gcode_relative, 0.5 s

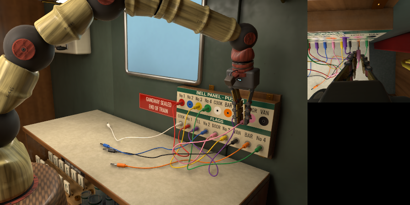R 781 -140 227, 20 7 -98, 34 -94 1, 14. Base. Camera 156 -710 486, 43 87 -25, 90 -44 1

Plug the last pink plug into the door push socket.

G91 G1 X0.7 Y2.0 Z-0.2 A0.0 B0.0 C0.0 S0.0
